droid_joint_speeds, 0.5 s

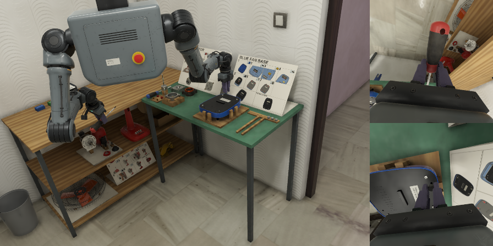R joints 27 12 25 59 43 -87 75, 493 -529 113, 0 0 -100, 58 -82 0, 14. L joints -31 9 5 126 -43 -67 1, 312 223 143, 37 -11 -92, 67 72 19, 27. Torso joints 603. Base. Camera -1214 -107 933, 86 -7 -51, -14 -98 -11

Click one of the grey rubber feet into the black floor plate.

[0.02, -0.02, 0.07, -0.08, -0.04, 0.10, 0.00, 1.00, 0.00, 0.00, 0.00, 0.00, 0.00, 0.00, 0.00, 1.00, 0.000, 0.000, 0.000, 0.000]
